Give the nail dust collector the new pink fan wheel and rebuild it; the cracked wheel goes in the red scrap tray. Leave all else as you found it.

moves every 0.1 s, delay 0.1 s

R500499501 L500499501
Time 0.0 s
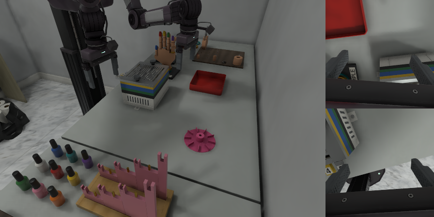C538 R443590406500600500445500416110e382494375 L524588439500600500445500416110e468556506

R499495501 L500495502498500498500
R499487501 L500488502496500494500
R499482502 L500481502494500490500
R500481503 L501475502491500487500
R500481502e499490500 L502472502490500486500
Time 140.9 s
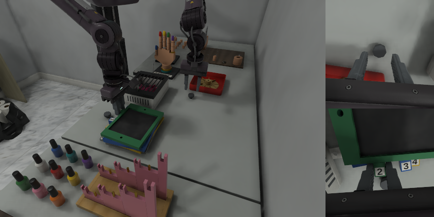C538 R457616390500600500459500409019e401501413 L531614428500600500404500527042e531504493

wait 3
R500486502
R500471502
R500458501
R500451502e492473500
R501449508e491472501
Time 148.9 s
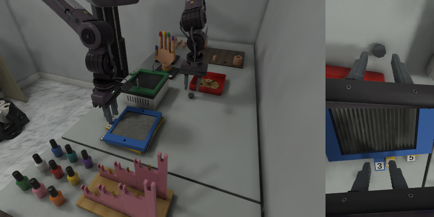C538 R452616379500600500470500404032e400504413 L531614428500600500404500527042e531504493

R500515501
R500508501
hold
R499499502
R499499502500500500468
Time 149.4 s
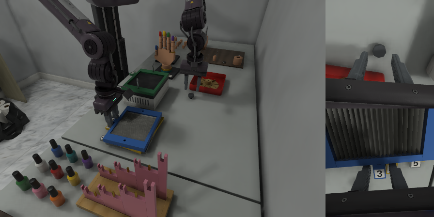C538 R452621379500600500471500404032e401506414 L531614428500600500404500527042e531504493

hold
hold
hold
hold
hold
hold
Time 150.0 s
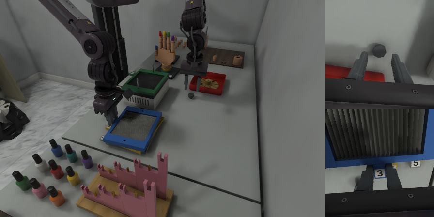C538 R452621379500600500471500404019e401506414 L531614428500600500404500527042e531504493

hold
R500485501
R500470501
R500455501
R499448503e490471497
R501444505e490470499
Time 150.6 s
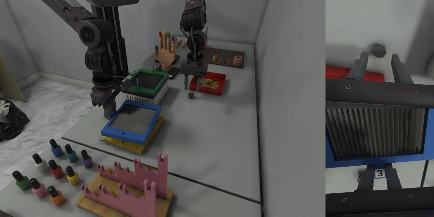C538 R452606379500600500470500404019e395496413 L531614428500600500404500527042e531504493

R501447511e491472501
R503460526e489482501
R505474542500501500500e489489501
R506487552500502500500e493494501
R507495555
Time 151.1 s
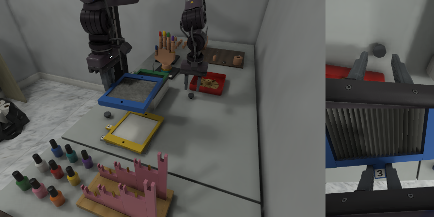C538 R453585393500600500469500405019e387486413 L531614428500600500404500527042e531504493

R507499556500501500500
R507500555500502500500
R507500556
R506499555501501500500
R506499552e519501500
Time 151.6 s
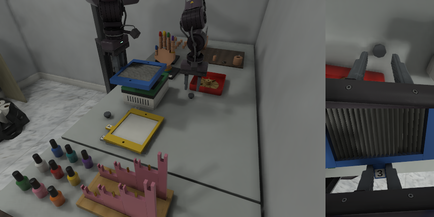C538 R457585423500600500467499406019e390488413 L531614428500600500404500527042e531504493

R505500547500501499500e521501501
R504500534500501499500
R502503520
R501508509
R500511504
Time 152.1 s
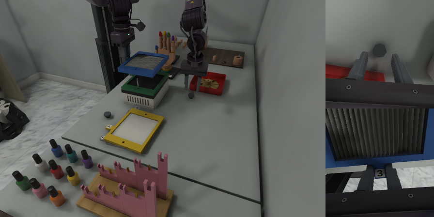C538 R459586441500600500466500406019e397490413 L532614428500600500404500527042e531504493

R499507502
hold
R500499501
hold
R500500501
R500503501500501500500
